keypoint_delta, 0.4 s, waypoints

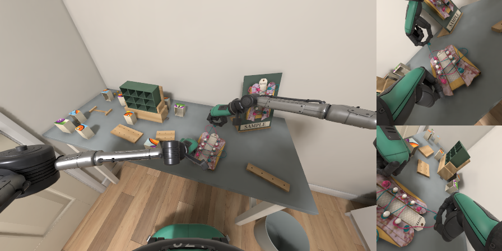R 137 462 450, 1 99 13, -88 -5 46, 0, tips 18 39 106, 19 50 108, 7 45 63, -10 43 56, -22 42 51. L 16 519 300, 3 100 5, -46 6 -89, 0, tips 11 -53 114, 19 -32 114, 6 -45 62, -10 -43 56, -22 -42 51. Base. Head 0 41. Camera 538, 0 72 69, 100 0 0

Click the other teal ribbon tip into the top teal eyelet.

R558478488500499499500499499t500507497i501494496m500500500r500499500l500500500 L500502500500500501500500501t504501501i505498501m500501503r500501501l501501501 B500500500
